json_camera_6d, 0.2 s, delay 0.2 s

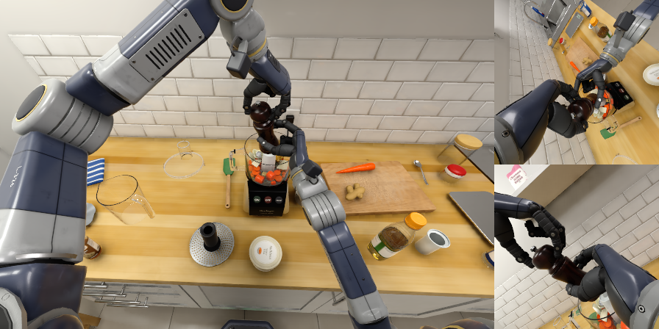R 54 -84 528, -78 -40 48, 57 -78 28, 36, tips 16 21 124, 23 71 126, 7 71 125, -10 43 56, -22 42 51. L 33 -124 463, -23 44 87, -97 -9 -21, 41, tips 16 -17 124, 24 -73 126, 6 -74 125, -10 -43 56, -22 -42 51. Base. Head 2 46. Camera 655, 0 -69 -72
{"right": {"position": [0.054, -0.084, 0.528], "rotation": [-0.262, -0.490, -0.831, 0.567, -0.775, 0.279], "gripper": 0.036, "thumb": [0.016, 0.021, 0.124], "index": [0.023, 0.071, 0.126], "middle": [0.007, 0.071, 0.125], "ring": [-0.010, 0.043, 0.056], "little": [-0.022, 0.042, 0.051]}, "left": {"position": [0.033, -0.124, 0.463], "rotation": [0.020, 0.892, -0.452, -0.974, -0.085, -0.212], "gripper": 0.041, "thumb": [0.016, -0.017, 0.124], "index": [0.024, -0.073, 0.126], "middle": [0.006, -0.074, 0.125], "ring": [-0.010, -0.043, 0.056], "little": [-0.022, -0.042, 0.051]}, "base": [0.000, 0.000, 0.000], "head": [0.035, 0.804]}

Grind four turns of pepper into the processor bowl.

{"right": {"position": [0.053, -0.084, 0.527], "rotation": [-0.263, -0.488, -0.833, 0.564, -0.778, 0.278], "gripper": 0.021, "thumb": [0.018, 0.042, 0.119], "index": [0.023, 0.060, 0.123], "middle": [0.006, 0.061, 0.122], "ring": [-0.010, 0.043, 0.055], "little": [-0.021, 0.041, 0.052]}, "left": {"position": [0.032, -0.122, 0.463], "rotation": [-0.753, 0.654, -0.068, -0.658, -0.749, 0.083], "gripper": 0.027, "thumb": [0.014, -0.039, 0.119], "index": [0.023, -0.061, 0.123], "middle": [0.006, -0.064, 0.122], "ring": [-0.010, -0.043, 0.056], "little": [-0.022, -0.042, 0.051]}, "base": [0.000, 0.000, 0.000], "head": [0.037, 0.804]}
